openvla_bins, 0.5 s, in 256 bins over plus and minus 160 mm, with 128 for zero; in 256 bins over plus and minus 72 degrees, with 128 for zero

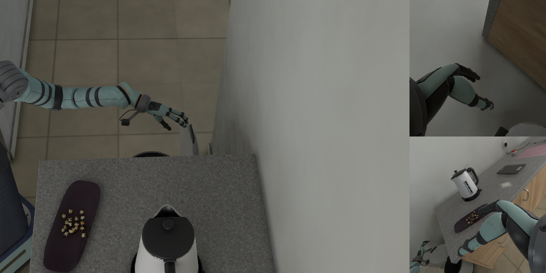R -545 95 1386, 59 -25 77, 60 77 -21, 81, tips 13 -10 103, 18 89 104, 3 90 105. L -98 -36 1982, 59 61 53, -75 17 63, 60, tips 13 -6 106, 18 -76 107, 4 -80 105. Camera 2316, 7 -60 -80

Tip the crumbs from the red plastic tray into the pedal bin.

128 128 128 128 128 128 255 128 128 128 128 128 128 128 128 128 117 131 35 121 137 150 228 128 131 127 128 127 127 128 128 128
